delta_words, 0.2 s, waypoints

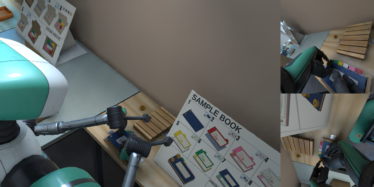R 2 936 776, -23 26 94, 7 96 -25, 16, tips 15 31 125, 21 63 125, 4 63 125, -12 63 121, -28 65 110. L -36 962 841, 1 100 6, 3 6 -100, 14, tips 15 -26 124, 15 -68 126, 6 -43 74, -10 -40 66, -21 -39 60. Base. Camera 1000, 3 68 74, 100 -4 0

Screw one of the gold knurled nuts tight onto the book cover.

R right 1 down 1 tipaway 0 open 2t500500500i500500500m501502500r500499500l500500500 L away 2 tipaway 0 close 8t500495500i500507500m500500500r500500500l500500500 B500500500
